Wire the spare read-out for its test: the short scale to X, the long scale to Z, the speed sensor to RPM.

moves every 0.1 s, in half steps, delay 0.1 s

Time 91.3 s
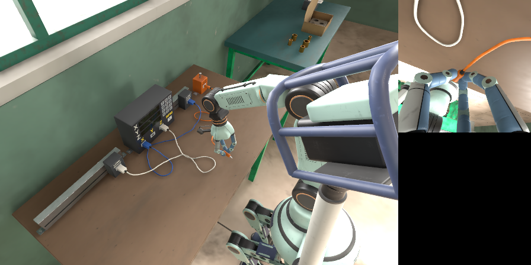C550 R527706404525595481559501581006t500476644i504500644m494499645e570601370

R480496515504464508500
R481498513502464507500
R481498513503462505500
R481498513503462505500
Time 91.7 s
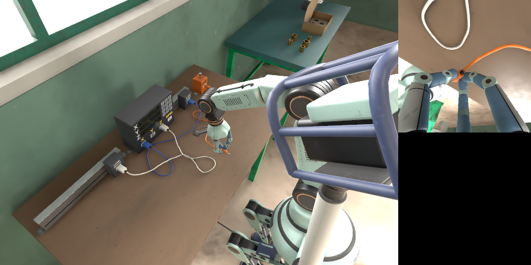C550 R523705408524597491534500594006t500476644i504500644m494499645e570601369

R481498513500462506500
R483500513500464506500
R483500513501462504500
R483498513501462504500
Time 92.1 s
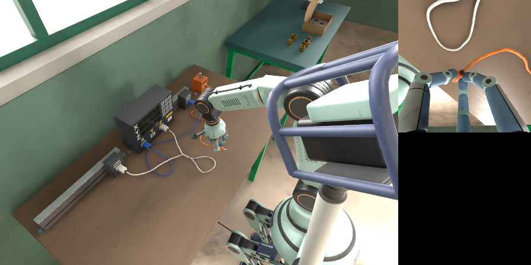C550 R519705411522598498506501600006t500476644i504500644m494499645e569602369

R481498513501462504500
R481500513501462504500
R483500513499462502500
R483500513499462502500
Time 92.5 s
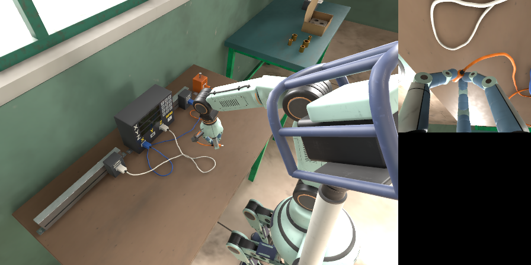C550 R515705414518598504476500597006t500476644i504500644m494499645e568602369

R483500513499462502500
R483500513499462502500
R483500513500462500500
R483500513500462500500
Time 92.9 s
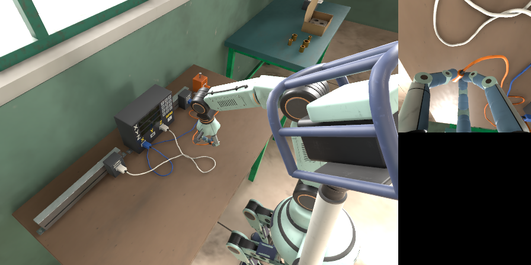C550 R511705417515598508449501586006t500476644i504500644m494499645e567603370

R484502511500462500500
R484502511500462500500
R483502513502462501500
R483502513503466499500
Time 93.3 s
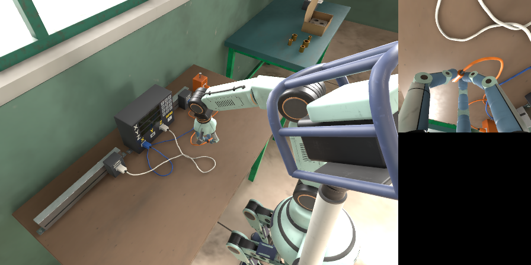C550 R507705420513598513426501568006t500476644i504500644m494499645e565604371

R489500507501478498500
R497500503500492500500
hold
hold
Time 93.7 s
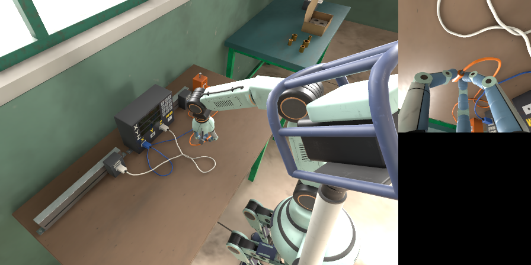C550 R505705421511598515418501557006t500476644i504500644m494499645e564604371

R492500504502484501500
R484500510503468499500
R483502513503462497500
R483504513503462499500
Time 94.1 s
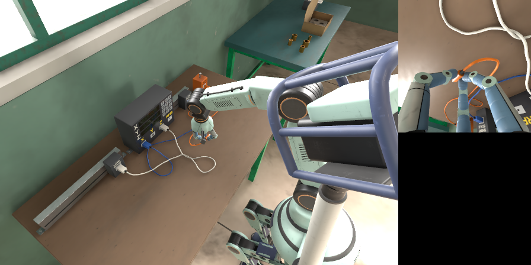C550 R503705423509598518410501544006t500476644i504500644m494499645e564604371

R483504513504462499500
R483502513504462499500
R481504513504462499500
R483504513506464500500
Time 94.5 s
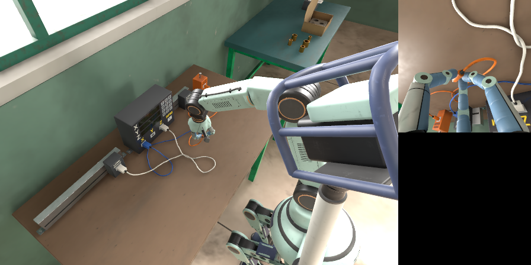C550 R499706426504597522401501516006t500476644i504500644m494499645e563605372

R483504513506462500500
R483502513506462500500
R482504515508462501500
R480504515508462502500
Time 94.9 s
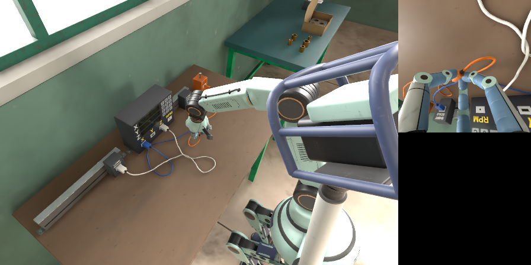C550 R495707429497596527401501487006t500476644i504500644m494499645e562605372

R480504515508462502500
R480504515508462502500
R480504515508464502500
R482506517507464504500
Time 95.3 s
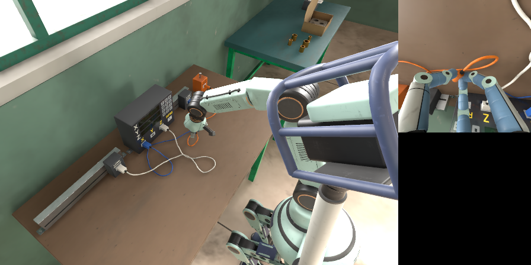C550 R490708432487594530409501459006t500476644i504500644m494499645e562605373

R479506518507462504500
R480506517507464504500
R477508518506464506500
R477508520506462506500
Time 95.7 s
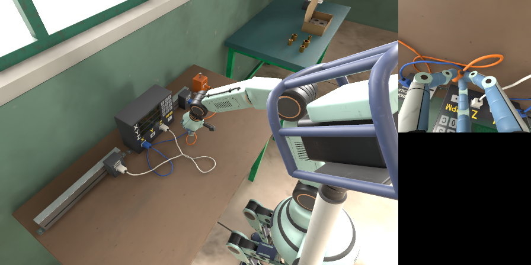C550 R486709436476592530423501436006t500476644i504500644m494499645e562606374

R477508518506466506500
R482508515504472506500
R486506512503478503500
R488504511503484503500
